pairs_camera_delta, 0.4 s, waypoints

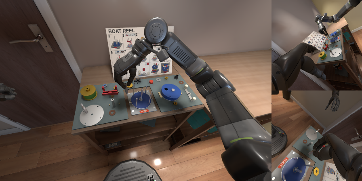R -42 -27 423, -4 65 76, -95 21 -23, 3, tips 15 38 124, 24 56 126, 6 55 125, -10 42 57, -22 41 52. L -415 58 290, 36 34 87, -70 71 1, 96, tips 15 12 123, 21 -106 124, 4 -106 125, -13 -107 122, -28 -104 102. Base. Head -13 40. Camera 459, 4 -65 -76

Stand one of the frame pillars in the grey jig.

R: position x=+33 y=-53 z=-4 rotation rx=-0.7 ry=+8.9 rz=+10.2 grip=-3 thumb thumb_x=+1 thumb_y=+7 thumb_z=-2 index index_x=-1 index_y=-4 index_z=-1 middle middle_x=+0 middle_y=-3 middle_z=-2 ring ring_x=+0 ring_y=+0 ring_z=+0 little little_x=+1 little_y=-2 little_z=+2 | L: position x=-1 y=+0 z=+0 rotation rx=-0.4 ry=-0.3 rz=-0.2 | base forward=+0 left=+0 turn_left=+0.0 | head pan=-0.2 tilt=+0.0
